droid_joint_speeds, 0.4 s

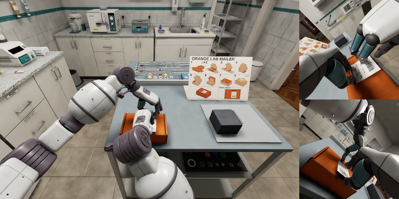R joints 38 2 -41 127 -38 -94 25, 618 6 966, 39 -27 -88, 91 -2 41, 32, tips 21 30 153, 29 83 154, 5 82 155. L joints 74 24 -45 89 79 -85 -44, 722 2 945, 0 0 -100, 2 100 0, 24, tips 23 -37 152, 30 -81 154, 6 -83 154. Torso joints 480. Base. Head 0 38. Camera 199 0 1456, 79 0 -62, 0 -100 0

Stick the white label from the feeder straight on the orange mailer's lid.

[0.00, 0.00, 0.00, 0.01, 0.00, 0.00, 0.00, 0.76, 0.000, 0.000, 0.000, 0.000, 0.000, 0.000, 0.000, 0.000, 0.000, 0.00, 0.00, 0.00, 0.00, 0.00, 0.00, 0.00, 0.77, 0.000, -0.003, 0.000, 0.000, 0.000, 0.000, 0.000, 0.000, 0.000, 0.000, 0.000, 0.000, 0.000, 0.00, 0.00]
